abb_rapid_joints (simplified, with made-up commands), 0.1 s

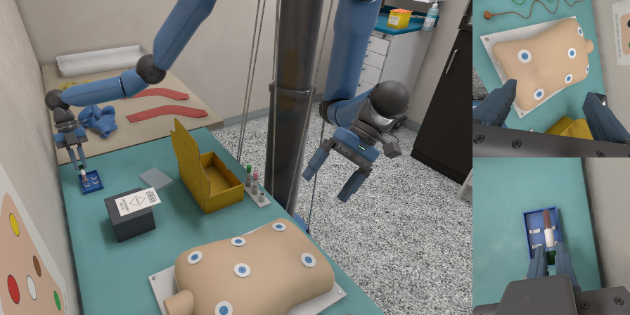R joints 47 32 51 27 -91 -109, 494 -514 62, 24 41 -88, 87 -50 0, 15. L joints 31 -8 136 34 -102 -164, 426 278 255, 56 -31 -77, 35 -76 55, 94. Torso joints 814. Base. Camera 982 354 706, -71 -39 -58, -48 88 0
T_ROB_R: MoveAbsJ [47.1,31.5,51.0,26.8,-91.1,-108.6], v10, fine, tool0;
T_ROB_R: g_MoveTo 15.0;
T_ROB_L: MoveAbsJ [30.6,-8.4,135.9,34.0,-102.3,-163.9], v10, fine, tool0;
T_ROB_L: g_MoveTo 94.0;
Set_torso [813.5];
Set_base [0.0,0.0,0.0];

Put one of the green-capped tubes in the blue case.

T_ROB_R: MoveAbsJ [47.0,32.5,46.9,26.8,-88.4,-109.9], v200, fine, tool0;
T_ROB_R: g_MoveTo 11.3;
Set_base [0.0,0.1,0.0];
